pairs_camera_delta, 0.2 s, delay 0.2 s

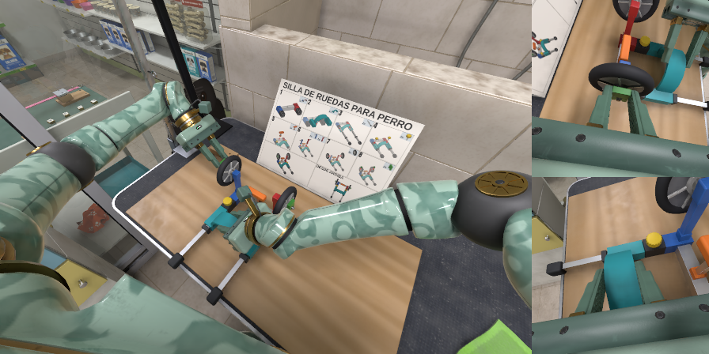R -96 117 568, -63 6 78, 58 -62 52, 39. L -130 -48 631, 58 77 27, -59 62 -52, 23. Base. Head 22 50. Camera 598, 0 -64 -77

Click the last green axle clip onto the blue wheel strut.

R: position x=+0 y=+0 z=+0 rotation rx=-0.1 ry=+0.1 rz=-0.1 grip=-10 | L: position x=+2 y=+2 z=-1 rotation rx=+0.0 ry=+0.0 rz=-0.1 grip=-23 | base forward=+0 left=+0 turn_left=+0.0 | head pan=-0.2 tilt=+0.0
